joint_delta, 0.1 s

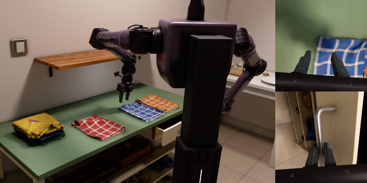R joints 47 49 -122 84 19 -12 -18, 417 -202 695, 52 37 -77, 62 44 64, 12. L joints 84 33 -114 81 -58 -12 -6, 556 207 863, 19 8 -98, 57 -82 4, 44. Torso joints 812. Base. Camera -1062 485 1492, 92 -21 -33, -21 -98 4

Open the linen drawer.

R483537488523530512478488 L500500500500500500500500 B500500500
